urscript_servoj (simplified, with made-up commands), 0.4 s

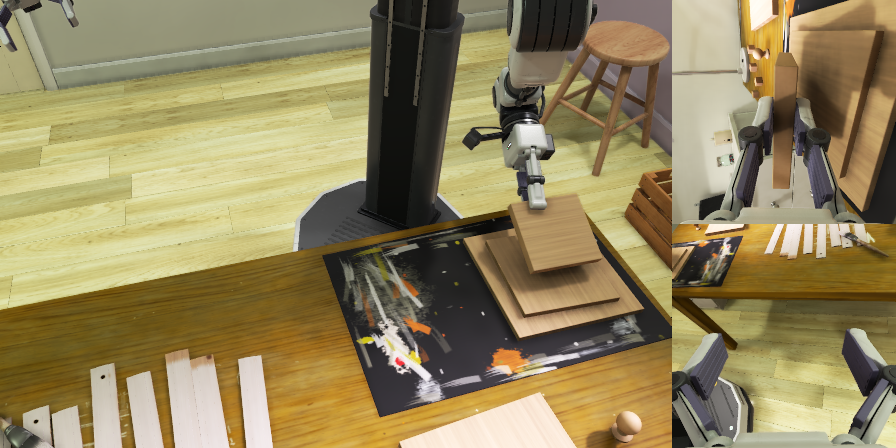R joints 118 38 82 58 -58 50, 630 -352 297, 40 80 -45, 84 -52 -18, 96. L joints 77 24 122 7 112 105, 385 452 98, 79 50 -37, -27 -26 -93, 16. Torso joints 838. Camera 1160 544 765, -60 -37 -71, -52 86 -1
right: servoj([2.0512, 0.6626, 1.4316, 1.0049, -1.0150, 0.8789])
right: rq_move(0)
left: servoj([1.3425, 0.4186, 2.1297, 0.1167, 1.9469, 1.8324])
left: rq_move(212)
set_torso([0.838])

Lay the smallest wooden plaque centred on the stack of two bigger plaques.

left: servoj([1.2954, 0.3877, 2.0578, 0.1344, 1.9176, 1.8534])
left: rq_move(255)
